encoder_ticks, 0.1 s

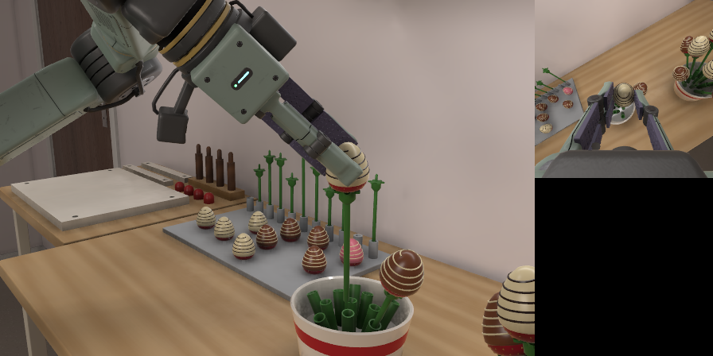R joints 10 118 72 101 108 105 107, 566 -466 267, 71 -23 -67, -47 -86 -20, 31. Torso joints 611. Base. Camera 241 -784 358, 60 76 -24, 78 -62 -1
2160,3387,2866,3193,3279,3238,3266,31,611,0,0,2048

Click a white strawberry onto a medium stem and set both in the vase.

2150,3382,2865,3207,3286,3228,3262,27,611,0,0,2048
